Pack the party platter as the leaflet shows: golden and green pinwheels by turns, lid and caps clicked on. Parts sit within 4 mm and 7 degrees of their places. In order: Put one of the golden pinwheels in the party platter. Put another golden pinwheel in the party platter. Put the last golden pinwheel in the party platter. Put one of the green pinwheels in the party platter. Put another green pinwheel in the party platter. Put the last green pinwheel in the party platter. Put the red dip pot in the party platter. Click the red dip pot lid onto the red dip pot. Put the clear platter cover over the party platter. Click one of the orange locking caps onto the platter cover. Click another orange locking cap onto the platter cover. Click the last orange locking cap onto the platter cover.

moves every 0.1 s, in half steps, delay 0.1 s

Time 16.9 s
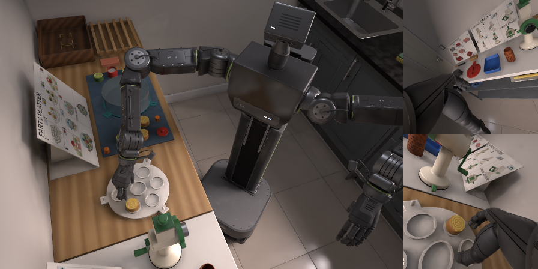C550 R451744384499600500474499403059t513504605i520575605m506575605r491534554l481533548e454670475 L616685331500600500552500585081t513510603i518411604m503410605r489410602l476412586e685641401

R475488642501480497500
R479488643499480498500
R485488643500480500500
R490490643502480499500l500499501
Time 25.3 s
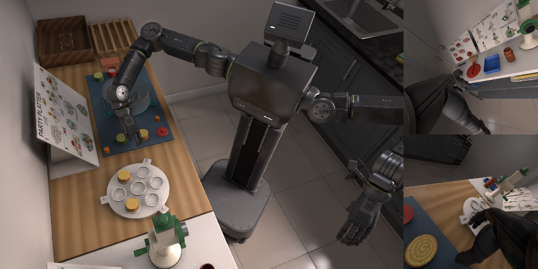C550 R450742443499600500554500416060t512503605i520576605m505576605r492534555l482532550e465674524 L616685331500600500552500585081t513510603i518411604m503410605r489410602l476412586e685641400

R524512570501480497500
R517510543
R509504522
hold
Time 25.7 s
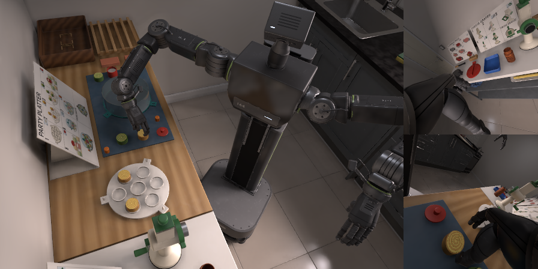C550 R454744456500600500565500424060t512503605i520576605m505576605r492534555l482532550e471676532 L616685331500600500552500585081t513510603i518411604m503410605r489410602l476412586e685641400

hold
hold
R503518501
R503534501
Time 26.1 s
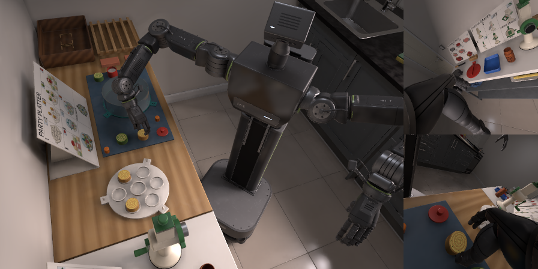C550 R454745456500600500565500424060t512503605i520576605m505576605r492534555l482532550e471676533 L616685331500600500552500585081t513510603i518411604m503410605r489410602l476412586e685641400

R501548502
R501548502t500502500i500497500m500497500
R501542502t500508500i500491500m500492500
R501532502t500511500i500488500m500488500
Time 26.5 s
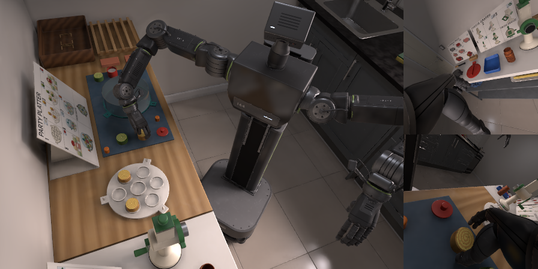C550 R455753456501600500565500424057t512504605i520574605m505574605r492534555l482532550e469676530 L616685331500600500552500585081t513510603i518411604m503410605r489410602l476412586e685641400

R501518502t500511500i500489500m500488500
Rt500504500i500498500m500495500
Ri499499500m500500499
Rt501509499i499497499m500498499r500500498l500501499
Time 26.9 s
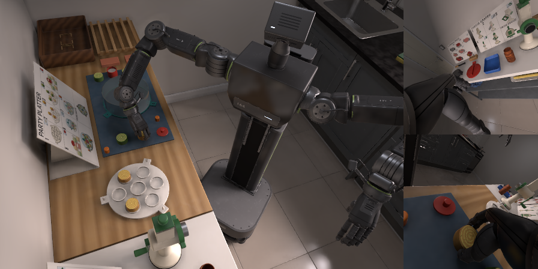C550 R455756456500600500565500424043t512510605i521566606m505565606r492534555l482532550e468676528 L616685331500600500552500585081t513510603i518411604m503410605r489410602l476412586e685641400

Rt502514498i499494499m500495499l501500498
Rr500500497l501500498
Rt501514498i499492499m500492499l501500498
R502496499r500500498l501500498
R501480497r500500498l500500498
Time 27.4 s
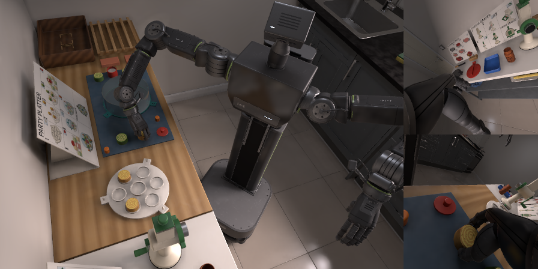C550 R454756457500600500565500424042t512512604i520566605m505566605r492534552l483533547e468676528 L616685331500600500552500585081t513510603i518411604m503410605r489410602l476412586e685641400

R501464489
R504454465r500500498l500500498
R508456437
R512466404r500500498l500501498
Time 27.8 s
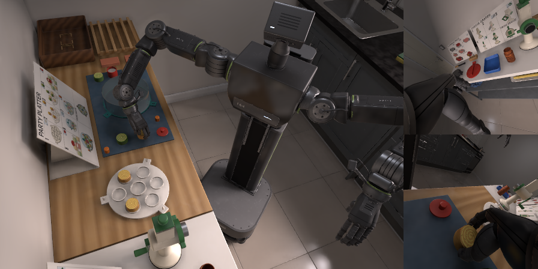C550 R455751454500600500565500424041t512512604i520565605m505565605r492534550l482533545e468676529 L616685331500600500552500585081t513510603i518411604m503410605r489410602l476412586e685641400

R518478383
R526486375
R534488372r499501499l500501499
R541490376
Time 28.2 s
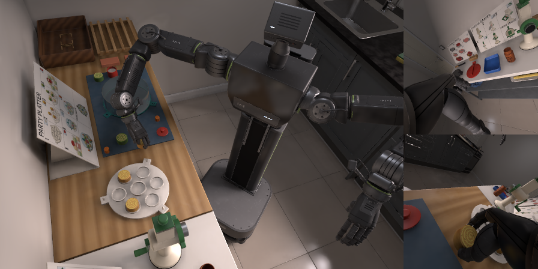C550 R457747436500600501565500424041t512512604i520565605m505565605r492534548l482534543e461674516 L616685331500600500552500585081t513510603i518411604m503410605r489410602l476412586e685641400

R548494378498500501500e466488389
R556500382e473486387
R559506386r500501499
R557510401
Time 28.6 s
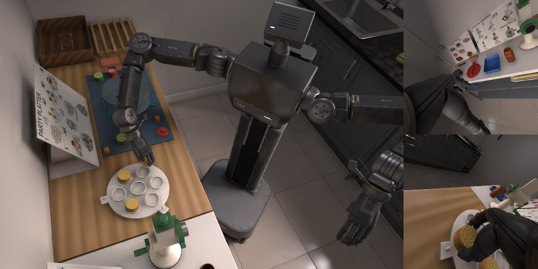C550 R465746415500600501565500424041t512512604i520565605m505565605r491535548l482535543e455672497 L616685331500600500552500585081t513510603i518411604m503410605r489410602l476412586e685641400

R552514419
R539520444
R527524466
R514520485
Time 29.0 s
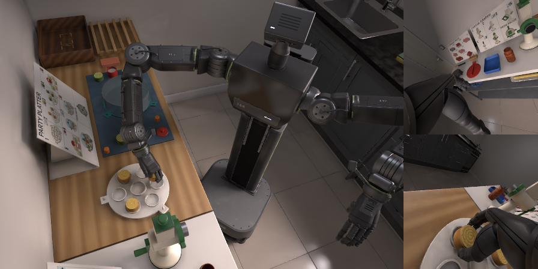C550 R474748399500600501565500424041t512512604i520565605m505565605r491535547l482535543e454672481 L616685331500600500552500585081t513510603i518411604m503410605r489410602l476412586e685641400

hold
hold
hold
hold
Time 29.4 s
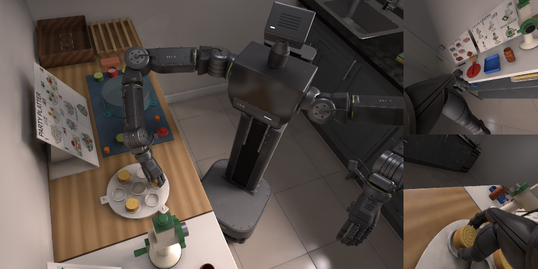C550 R476751397500600500565500424041t512512604i520565605m505565605r491535547l482535543e454673479 L616685331500600500552500585081t513510603i518411604m503410605r489410602l476412586e685641400

R501504502
R501508502
R501512502
R501514502t500510499i500494500m500495499r500501500
R501514502t500504500i500498500m500498500r500501500
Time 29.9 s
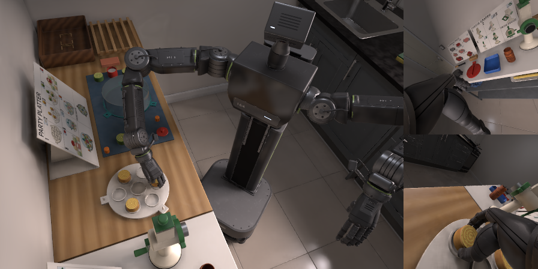C550 R476752397500600500565500424041t512512604i520565605m505565605r491535547l482535543e454674478 L616685331500600500552500585081t513510603i518411604m503410605r489410602l476412586e685641400

R501512502t500499500i500501500m500501500r500499500
R501508502t500499500m500501500r500499500
Rt500499500i500502500m500502500
Rt500498500i500503500m500502500
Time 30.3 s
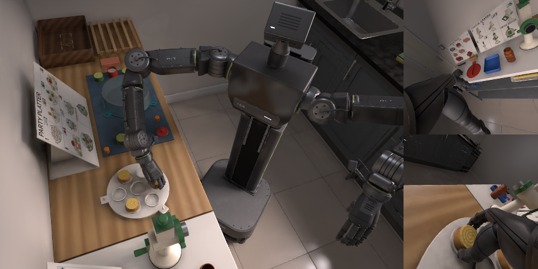C550 R476755397500600500565500424045t512509605i520567605m505567606r492535547l482535543e454675478 L616685331500600500552500585081t513510603i518411604m503410605r489410602l476412586e685641400

Rt500496500i500504500m500504500
hold
R501496502t500499500m500503500r500499502l500498502
R499478503r500499505l500499504e499482503
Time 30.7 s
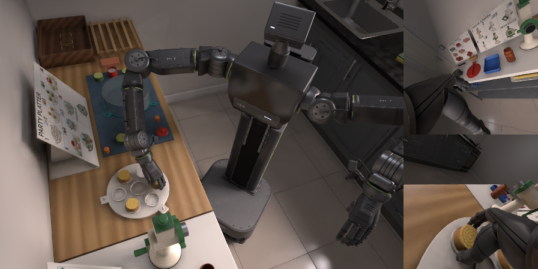C550 R476755397500600500565500424052t512506605i520571605m506571606r492535547l482535543e454675478 L616685331500600500552500585081t513510603i518411604m503410605r489410602l476412586e685641400

R495458506r500500504
R478444517500508500500i499501500r500500503l500500502
R456442534500516500500t500498500i499504500m500503500l500500501
R427456556500526500500t500497500i500505500m500504500r500500502l500500501
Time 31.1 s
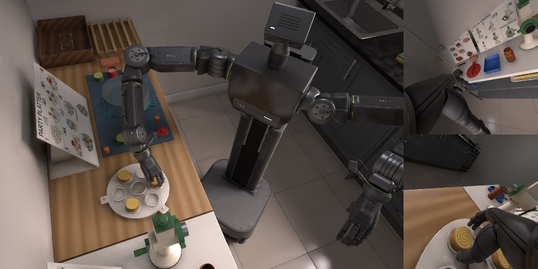C550 R474748398500600500563500423053t512506605i520571605m506572606r492534552l482533547e454672480 L616685331500600500552500585081t513510603i518411604m503410605r489410602l476412586e685641400

R410470574500532500500l500500501
R402480589500538500500r500500502l500500501
R402484597500540500500r500500502l501500501
R408486602500540500500l501500501
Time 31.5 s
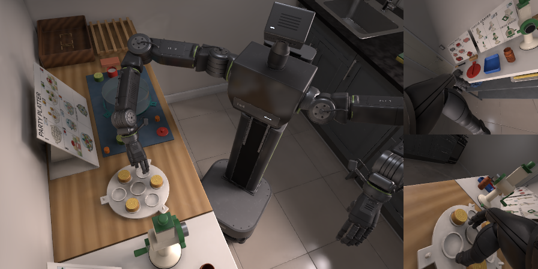C550 R458743410500600500547500412059t512504605i520576605m506575606r492534554l481533548e455671496 L616685331500600500552500585081t513510603i518411604m503410605r489410602l476412586e685641400

R413488606502540499500l500500501
R420494613502540499500l500500501
R427500615502540499500l500500501
R438510611501536502500
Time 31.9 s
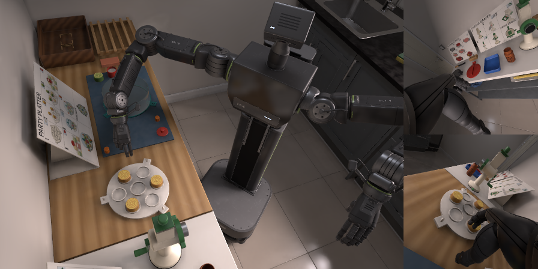C550 R443741429501600500524500403060t512504605i520576605m506575606r492534555l482533549e460673514 L616685331500600500552500585081t513510603i518411604m503410605r489410602l476412586e685641400

R448514602501532502500
R461516585501526502500e537516553
R473516567500520500500e529516539
R485512540500512500500
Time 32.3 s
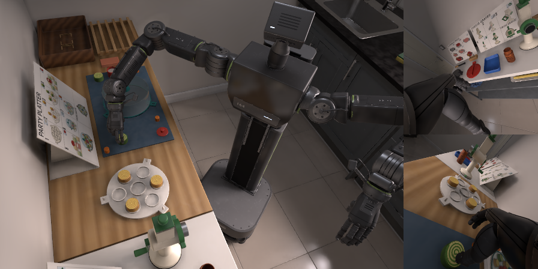C550 R434743445500600500506500400060t512504605i520576605m506575606r492534555l482533549e467676527 L616685331500600500552500585081t513510603i518411604m503410605r489410602l476412586e685641400

hold
hold
hold
hold
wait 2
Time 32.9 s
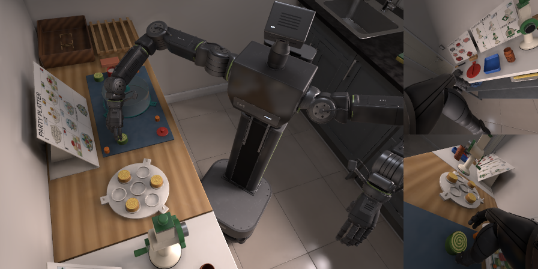C550 R433745449500600500502500400060t512504605i520576605m506575606r492534555l482533549e469677530 L616685331500600500552500585081t513510603i518411604m503410605r489410602l476412586e685641400

R503498501
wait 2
R503514501
R503532501
R503546501
R501548502t500502500i500497500m500497500
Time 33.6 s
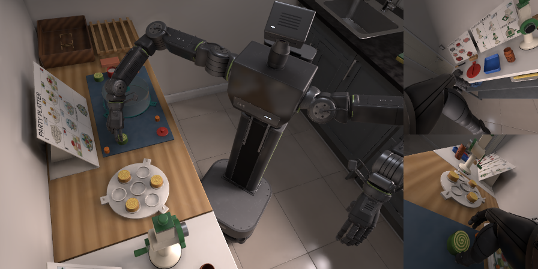C550 R433748449500600500502500400060t512504605i520576605m506575606r492534555l482533549e469677529 L616685331500600500552500585081t513510603i518411604m503410605r489410602l476412586e685641400

R501542502t500508500i500492500m500492500
R501532502t500511500i500488500m500488500
R501518502t500511500i500488500m500489500
Rt501500500i500495500m500498500
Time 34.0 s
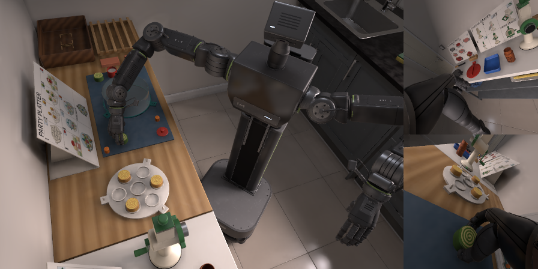C550 R433755449500600500502500400044t512511605i520567606m506567606r492534555l482533549e466676526 L616685331500600500552500585081t513510603i518411604m503410605r489410602l476412586e685641400

Rt501504500i499500500m500499499
Rt501510499i499498499m500496498r500500498l500500499
Rt501515498i499495499m500494498l501500498
Rr500500497
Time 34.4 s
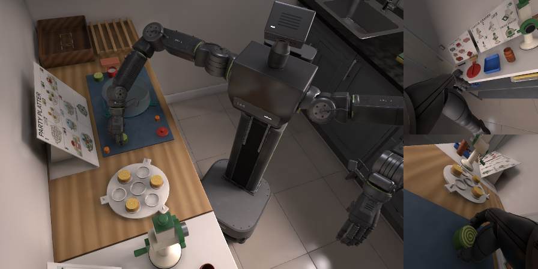C550 R433755449500600500502500400043t513511605i520566605m506566605r492534554l482533549e466676526 L616685331500600500552500585081t513510603i518411604m503410605r489410602l476412586e685641400

R503500501t501514498i499493499m500492499l501500498
R503496501r500500498l500500498
R501480497r500500498l500500498
R503462491
R508452466500496500500t500514498r500500498l500500498
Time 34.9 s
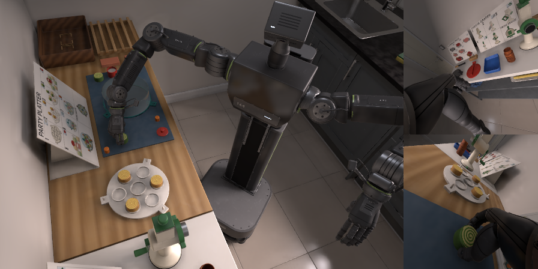C550 R433755449500600500502500400041t513512605i520566605m506566605r492534551l482533546e466676526 L616685331500600500552500585081t513510603i518411604m503410605r489410602l476412586e685641400

R515454441500492500500
R523464411500488500500r500500498l500501498
R530472392500488500500
R537478382500486500500
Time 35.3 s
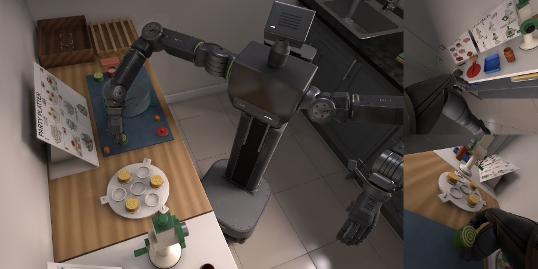C550 R435747440500600500506500400041t512512605i520566605m506566605r492534549l482534544e464675522 L616685331500600500552500585081t513510603i518411604m503410605r489410602l476412586e685641400

R544480380500486500500r500501499l500501499
R553486381498484501500
R559490386498484501500
R564494388498484501500
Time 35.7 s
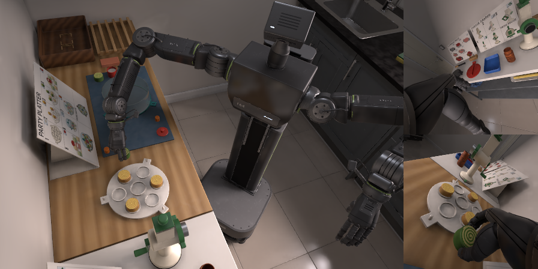C550 R442744419500600501514501401041t512512604i520566605m506566605r492535548l482535543e457672507 L616685331500600500552500585081t513510603i518411604m503410605r489410602l476412586e685641400

R569496391498484501500t500514498r499501499
R574496393498484501500
R577498397498484501500
R583500403500486500500
